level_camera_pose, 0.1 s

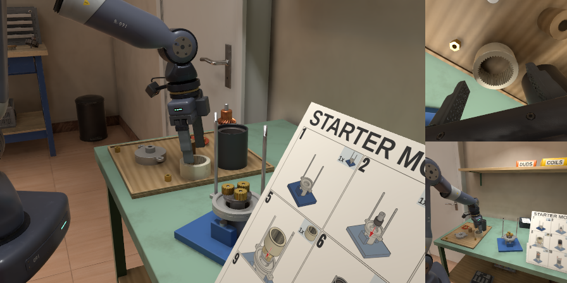R -42 327 825, 14 99 -3, 23 0 97, 82. Camera 394, 0 35 94, 100 1 0
R490582456514599497523500597082

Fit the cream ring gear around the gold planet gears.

R490585456514599497523500597077
